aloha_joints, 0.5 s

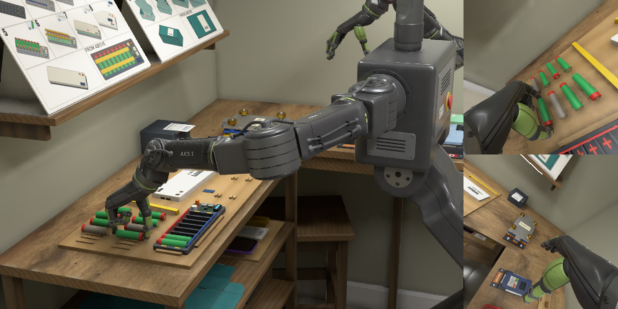R joints -40 76 92 136 98 -102 32, 267 -380 267, 0 0 -100, 100 0 0, 96, tips 15 -12 123, 21 106 124, 4 106 125, -13 107 122, -28 104 102. L joints 89 75 -103 96 66 -44 37, 516 433 30, 0 0 -100, -100 -9 0, 42, tips 15 -8 124, 15 -86 126, 7 -43 74, -10 -40 66, -21 -39 60. Torso joints 346. Base. Camera -307 1585 721, 41 -84 -35, -90 -43 -3
[1.554, 1.316, -1.804, 1.675, 1.153, -0.765, 0.654, 0.44, 0.015, -0.008, 0.124, 0.015, -0.086, 0.126, 0.007, -0.043, 0.074, -0.010, -0.040, 0.066, -0.021, -0.039, 0.060, -0.694, 1.319, 1.601, 2.374, 1.717, -1.789, 0.566, 1.00, 0.015, -0.012, 0.123, 0.021, 0.106, 0.124, 0.004, 0.106, 0.125, -0.013, 0.107, 0.122, -0.028, 0.104, 0.102, 0.346, 0.000, 0.000, 0.000]

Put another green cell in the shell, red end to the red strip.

[1.572, 1.335, -1.791, 1.673, 1.246, -0.759, 0.506, 0.26, 0.016, -0.023, 0.123, 0.016, -0.071, 0.124, 0.007, -0.044, 0.069, -0.010, -0.040, 0.061, -0.020, -0.040, 0.055, -0.693, 1.318, 1.602, 2.374, 1.717, -1.789, 0.566, 1.00, 0.015, -0.012, 0.123, 0.021, 0.106, 0.124, 0.004, 0.106, 0.125, -0.013, 0.107, 0.122, -0.028, 0.104, 0.102, 0.346, 0.000, 0.000, 0.000]
